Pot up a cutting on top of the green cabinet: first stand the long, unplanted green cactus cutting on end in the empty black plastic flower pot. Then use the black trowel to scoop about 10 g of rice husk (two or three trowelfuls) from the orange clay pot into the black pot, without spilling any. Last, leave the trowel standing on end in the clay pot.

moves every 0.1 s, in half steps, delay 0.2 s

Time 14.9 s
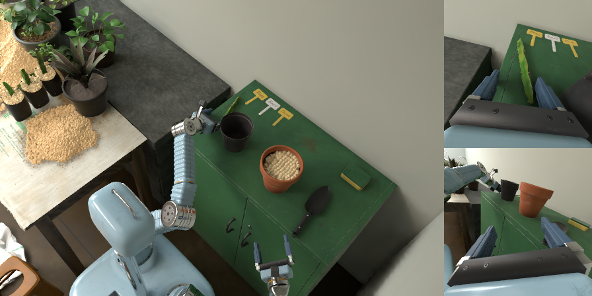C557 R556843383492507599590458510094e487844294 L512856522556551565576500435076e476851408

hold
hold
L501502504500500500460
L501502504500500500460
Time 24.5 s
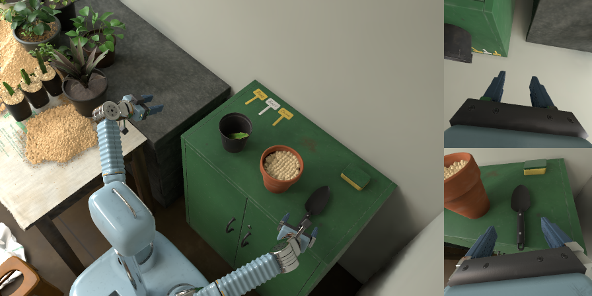C557 R583843399541557572587500451094e490830323 L452819509563547561431498573052e427829403

hold
hold
L513498493487496495494
L530498485473490489500
L551498479460484484500
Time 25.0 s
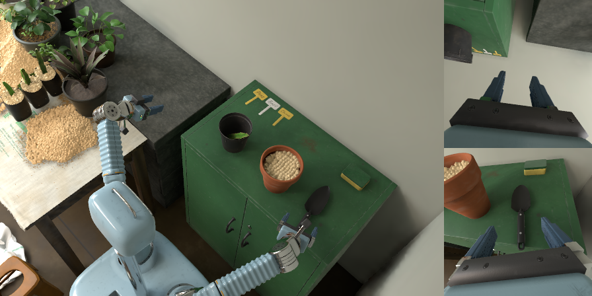C557 R583843399541557572587500451094e489830323 L452819508563547561431498573052e428829403

L560498475451482480500
L566498472444480479500e531502528
L564498472444480477500e529502533
L564498472444480479500e526502533
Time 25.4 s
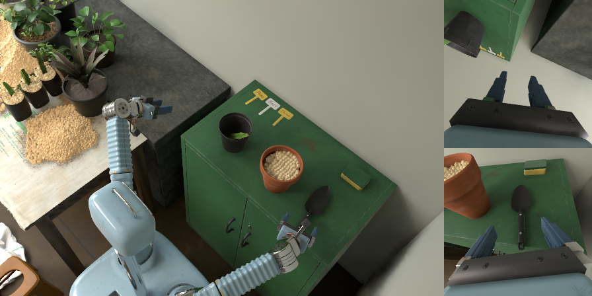C557 R583843399541557572587500451094e489830323 L462819504563556553425525562046e431829405

L562498473444480479500e518502535
L558498473444480479500e514500536
L554496474444480479500e512502536
L550496477445478481500
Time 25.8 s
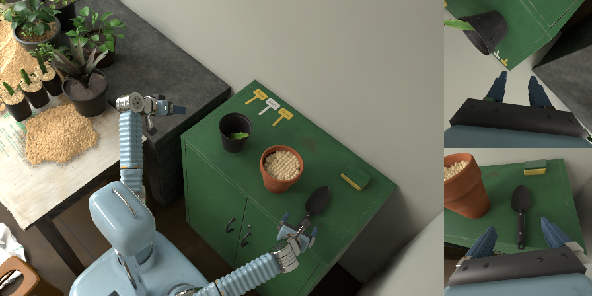C557 R583843399541557572587500451094e489830323 L475820499565565539424555535046e437829412

L548496477443478482500
L548496477443478482500
L544494478443478482500e488498531
L544494478445478483500e479496527
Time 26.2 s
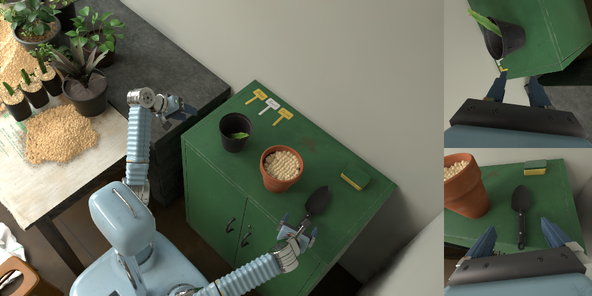C557 R583843399541557572587500451094e489830323 L485820495569569524429571500046e439830419

L546494476443478483500e481496525
L550492475443478482500
L554490476443478482500
L566490472443478483500
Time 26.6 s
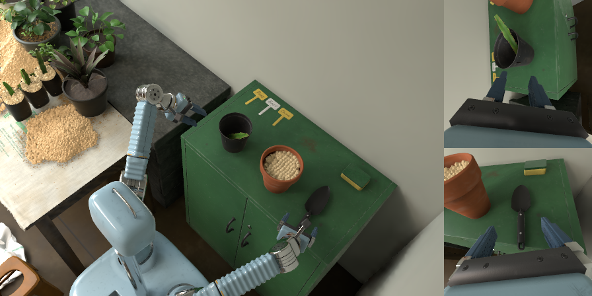C557 R583843399541557572587500451094e489830323 L495819490574567508440571462046e436829425

L581490466446478485500
L598490459448478485500
L603490457450480486500
L592490462459484488500
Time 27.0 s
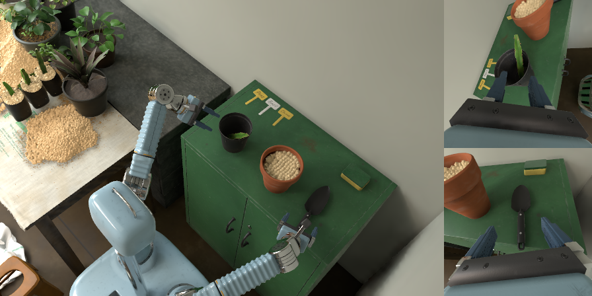C557 R583843399541557572587500451094e489830323 L509818485580560496455556430046e439830427

L570492473470488492500
L537492484482492494500
hold
L500496500
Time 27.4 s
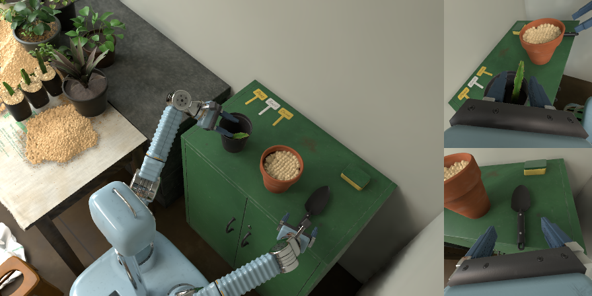C557 R583843399541557572587500451094e489830323 L526817478584553490466538414046e446832427

L498498500
hold
L503502497503498503500
L513510495504492509500
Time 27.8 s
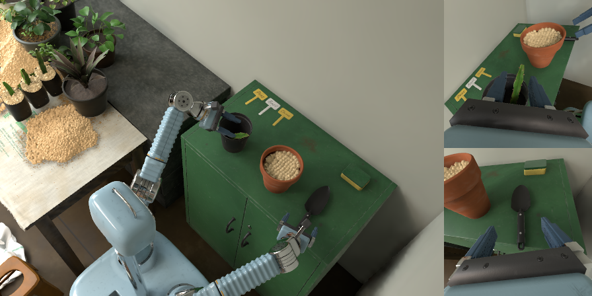C557 R583843399541557572587500451094e489830323 L527817478585551490467537413046e447832426

L527522492507488513500
L535528491507488515500e541516479
L535530492507490513500
L532528497504494509500
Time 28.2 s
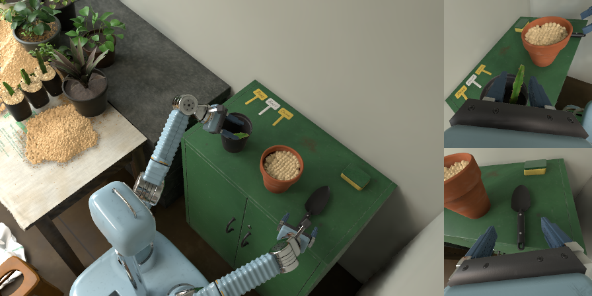C557 R583843399541557572587500451094e489830323 L530820477582557496470538412046e449833424

L524522497
L518516498
L510510500
hold
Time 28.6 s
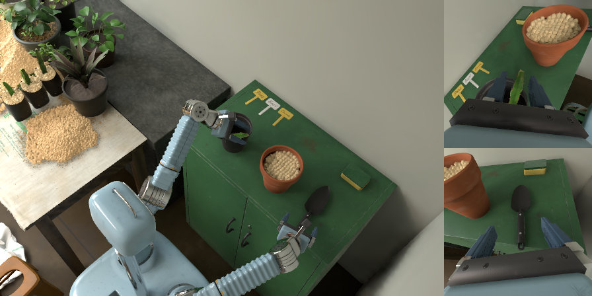C557 R583843399541557572587500451094e489830323 L537825476579561500471538412046e456836422

hold
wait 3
L496496499
hold
hold
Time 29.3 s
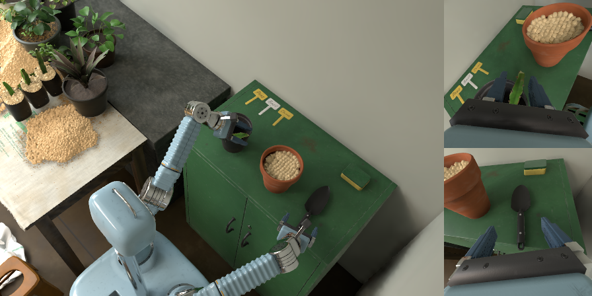C557 R583843399541557572587500451094e489830323 L538826476579561500471538412046e457836421

hold
L496496501500498500460
L496496501500498500460
L498498500500500500460
L498498500500500500470
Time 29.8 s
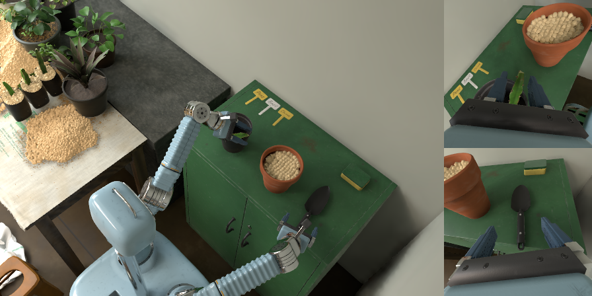C557 R583843399541557572587500451094e489830323 L537826476579561500471538412036e456836421

hold
hold
L498496500500500498500
L496488509495496495500
L494476520490488490500
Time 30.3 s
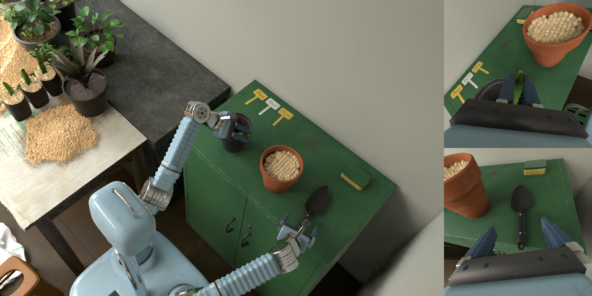C557 R583843399541557572587500451094e489830323 L537826476579561501471538412019e456836421

L493468532485482485500
L490464541479478480500
L489466545477476478500
L485470546477474478500
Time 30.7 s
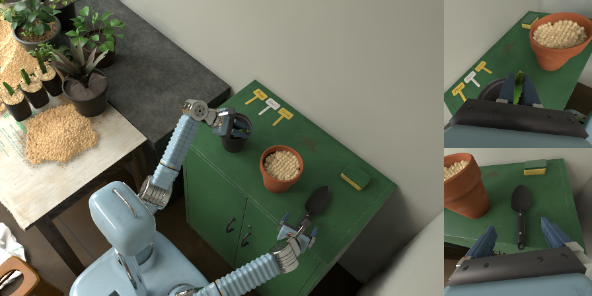C557 R583843399541557572587500451094e489830323 L537823480582557502479534408019e455836423

L483474547479474480500
L483478547479474480500
L481482547479474480500
L479486547477474478500
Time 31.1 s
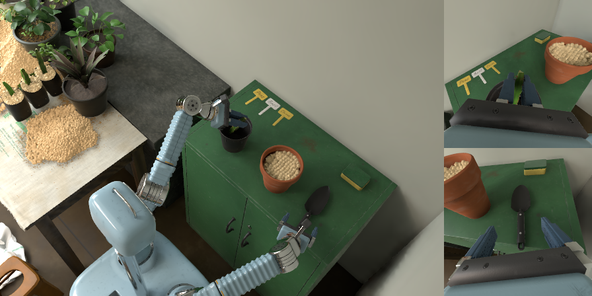C557 R583843399541557572587500451094e489830323 L535818489589545508499520402019e453835424

L475488546477474478500
L475494544477476480500e497500488
L472500543477476480500e501500484
L472506543479476480500
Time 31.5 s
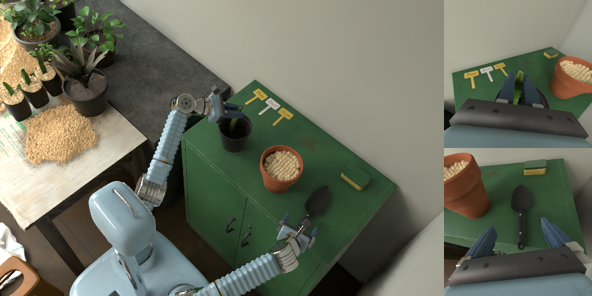C557 R583843399541557572587500451094e489830323 L531815498592535518517504402019e451834423

L477508534482478483500
L483510524487484488500
L490506512
L495502505
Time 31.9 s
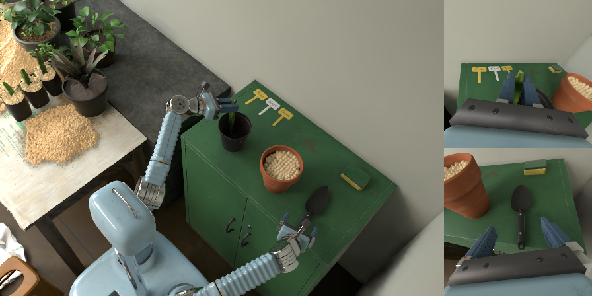C557 R583843399541557572587500451094e489830323 L527816506593526528532487406019e451834420

hold
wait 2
L498502498
L498506498
hold
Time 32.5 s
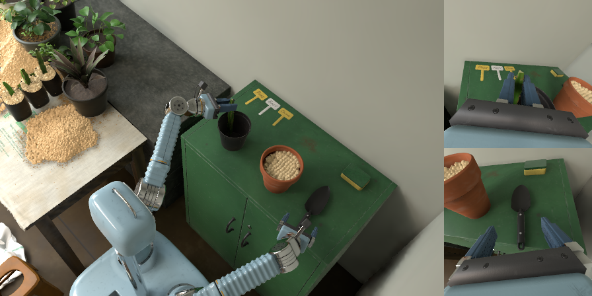C557 R583843399541557572587500451094e489830323 L526818508592524530535483408019e451834419

L498506500
hold
hold
hold
L500502500498500502521
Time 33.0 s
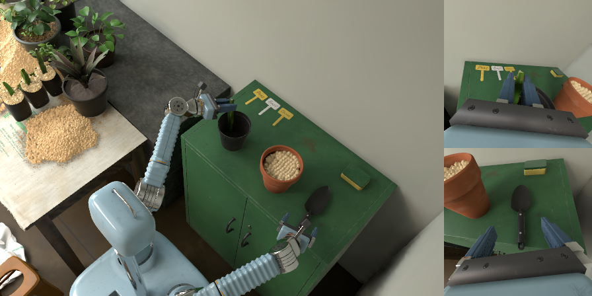C557 R583843399541557572587500451094e489830323 L525818508592523531535483408019e450833419

L500500500
hold
hold
hold
hold
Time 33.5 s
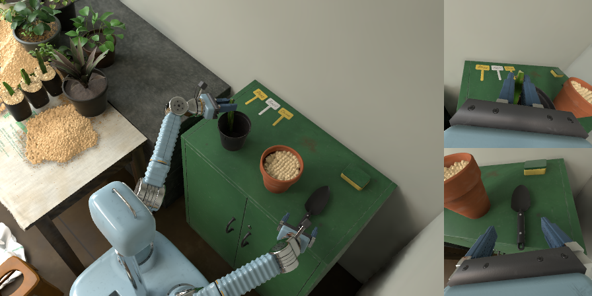C557 R583843399541557572587500451094e489830323 L526818508592524531535483408019e451834419

hold
hold
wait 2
R501508504498502500500 L480490494
R504520509 L461484488
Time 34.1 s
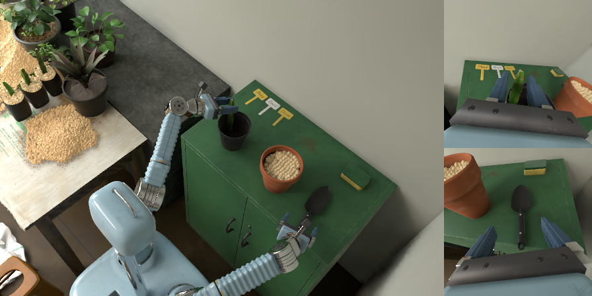C557 R583843399541557572587500451094e489830323 L526818508592525530535483408040e451834419

R505532515498502502500 L439476482
R506536517498502502500 L428476479e466490477
R507538515 L413478478501500504500e466490477
R504536511498502500500 L406486479499500506500e466490477
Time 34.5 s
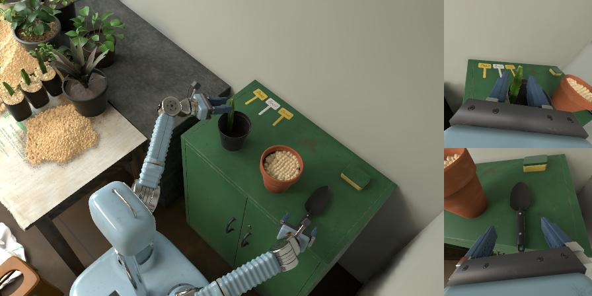C557 R584848401541558571587500450094e490830323 L518815505592524531535483408040e447832417

R504526507 L398492481498498511500e463490479
R501518506 L392498482499498513500e464492483
R498510502 L388500483499498515500e466494487
R498502500 L390500485499500513500e470494492
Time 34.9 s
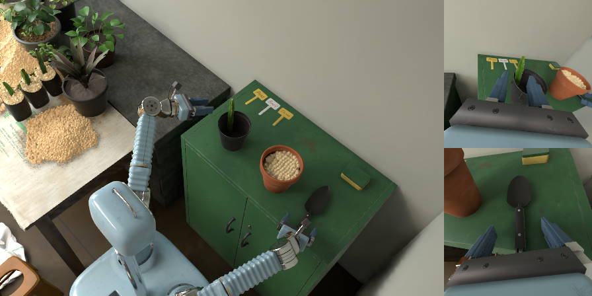C557 R585854403541559569586500449094e491830324 L500813501591529531537484408040e440830411

L405500486498500511500
L426500489498500509500
L458498495
hold
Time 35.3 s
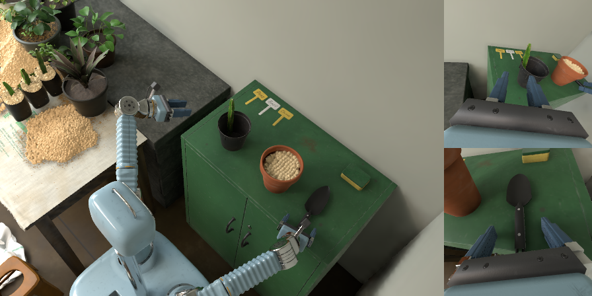C557 R585856403541559569586500449094e492830324 L480814498588535532539486409040e434829409

L496498499500500502500
hold
hold
hold
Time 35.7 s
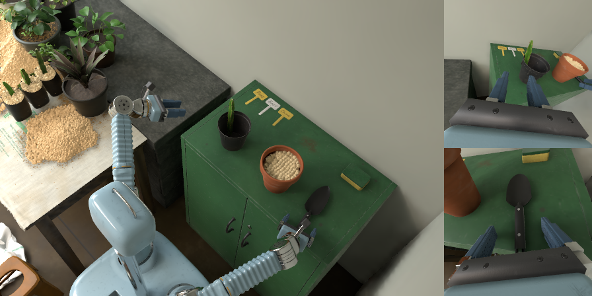C557 R585856403541559569586500449094e492830324 L477814498587537532539487409040e432829409

L500496498
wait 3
R498496498500500500460
R498496498500500500460
R498496498500500500460
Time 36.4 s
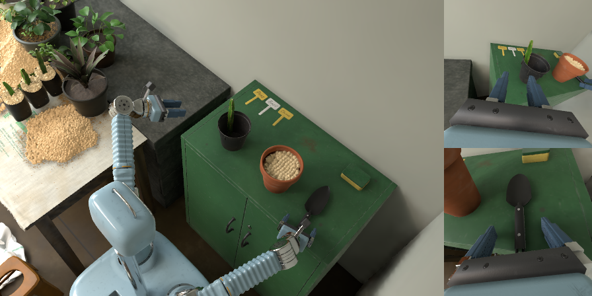C557 R585856403541559569586500449094e492830324 L477814498587538532539487409040e432829409

R498496500500500500460
R498496500500500500460
R498498500500500500460
R498498498500500500467
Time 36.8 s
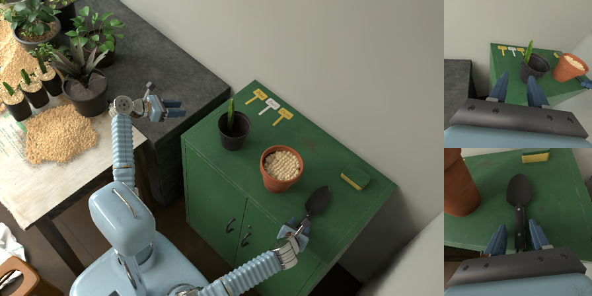C557 R585855403541559569586500449040e492830324 L477814498587538532539487409040e432829409

hold
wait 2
R497492495500498500500
R494482489500494500500
R489476478500486500500
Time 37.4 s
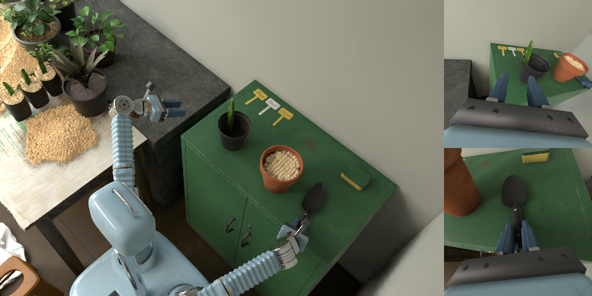C557 R585855403541559569586500449020e492830324 L477814498587538532539487409040e432829409

R482480465502478500500
R480490455502474498500
R481502457502474498500 L500498498
R485510466500478500500
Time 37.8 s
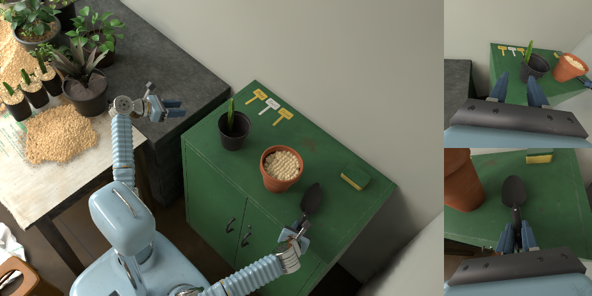C557 R584853400535559573590500456020e492830323 L477814498587538532539487409040e432829409

R490514480 L498498498
R494512489500494500500
R495504495500498500500
hold
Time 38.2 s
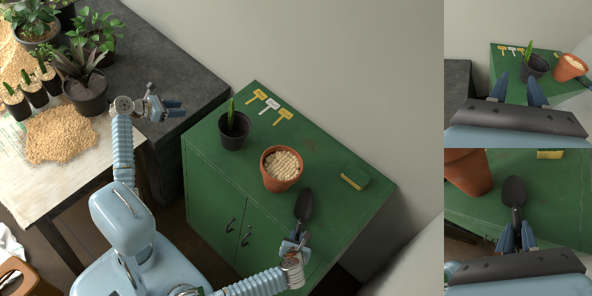C557 R581855393525559577595500470020e492831320 L477814498587538532539487409040e432829409

hold
hold
R498498500500500500524
hold
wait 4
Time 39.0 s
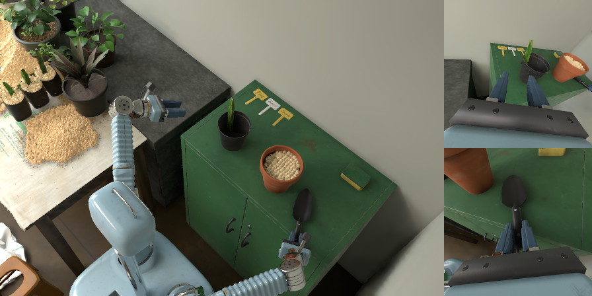C557 R580855392524559577596500470020e492831320 L477814498587538532539487409040e432829409

hold
hold
Re497498507
Re494494520
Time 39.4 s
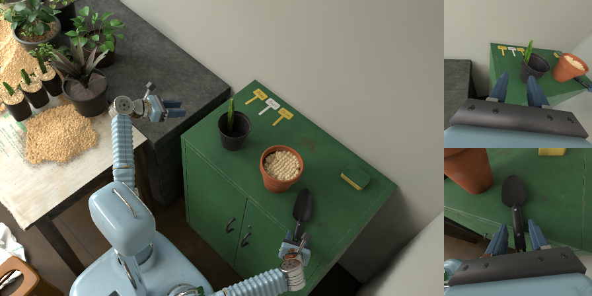C557 R580856392524559577596500470044e492831320 L477814498587538532539487409040e432829409

R500496498e488490531
Re487490535
Re490490537
Re490492539
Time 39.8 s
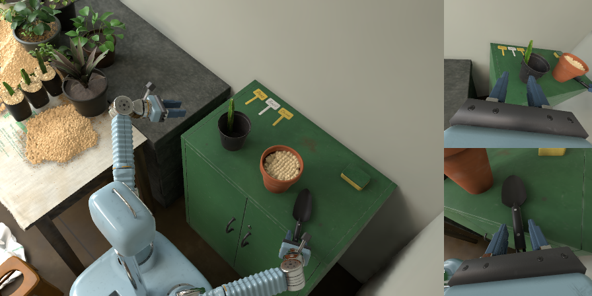C557 R581856392524559577595500470044e491830323 L477814498587538532539487409040e432829409

Re490492541
Re489492545
Re492492547
Re492494549
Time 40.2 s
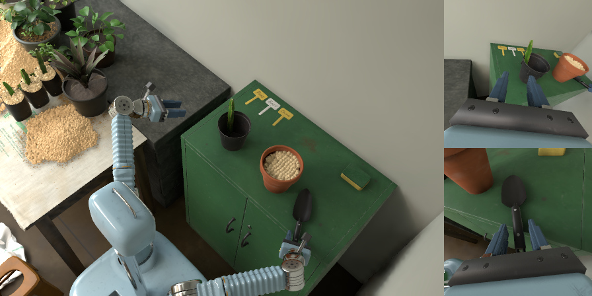C557 R581856392524559577596500470044e489828331 L477814498587538532539487409040e432829409

Re494496550
Re495498554
R498496498500500498500e496498556
R496498493490500492500e488500550
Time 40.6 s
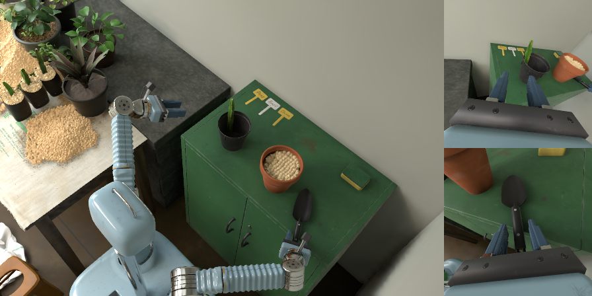C557 R581856392524559577596500470044e487827340 L477814498587538532539487409040e432829409

R497502484480502484500e476502542
R495504477466504473500
R496506472456508464500
R498506474450510459500
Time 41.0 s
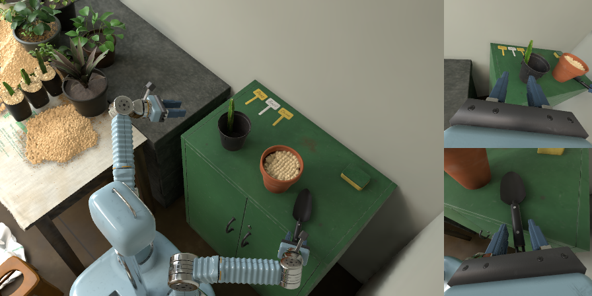C557 R580856390529563572595491470044e485827350 L477814498587538532539487409040e432829409

R502506479450514459500
R503504487450516459500e434528582
R504502491452520457500e432538592
R505500493454522457500
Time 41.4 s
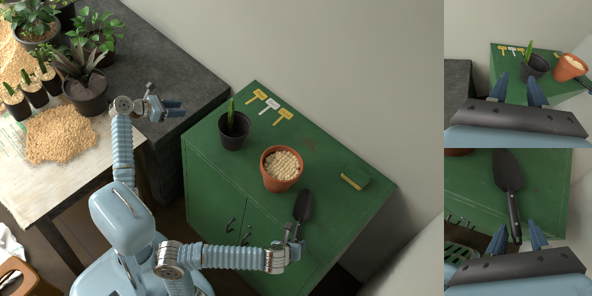C557 R581858386552572547586457472044e473829360 L477814498587538532539487409040e432829409

R504498491456526456500
R505496493458528456500
R505494495462530455500
R503494495467526462500
